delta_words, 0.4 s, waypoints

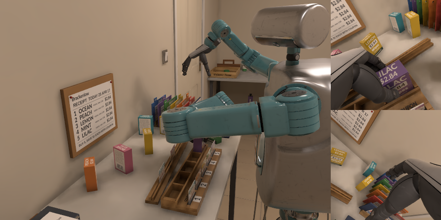R 139 231 1273, 0 100 0, -93 0 35, 96, tips 15 -12 123, 21 106 124, 4 106 125. L 126 471 1060, 12 96 27, 94 -2 -34, 37, tips 16 -20 125, 21 -71 126, 4 -72 125. Base. Camera 1406, -1 30 95, 100 3 0

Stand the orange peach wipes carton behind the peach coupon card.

R right 0 L left 1 up 20 near 1 open 23t500510500i500487500m500487500
